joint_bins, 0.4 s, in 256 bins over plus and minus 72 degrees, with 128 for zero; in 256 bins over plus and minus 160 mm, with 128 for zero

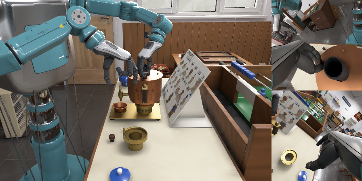R joints 61 33 -56 109 39 -79 41, 535 -107 289, 7 3 -100, 94 33 8, 47, tips 15 4 124, 15 89 125, 6 44 74. L joints 86 35 -92 71 121 -68 -76, 512 151 233, 0 1 -100, 22 97 1, 22, tips 15 -29 124, 24 -65 125, 7 -66 125. Torso joints 345. Base. Camera 842 -663 529, -39 83 -40, 91 42 -1

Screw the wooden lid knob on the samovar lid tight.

128 128 128 128 128 128 128 126 128 128 128 128 128 128 128 128 128 149 141 95 163 102 179 212 69 128 129 128 128 127 128 128 127 128 129 128 128 128
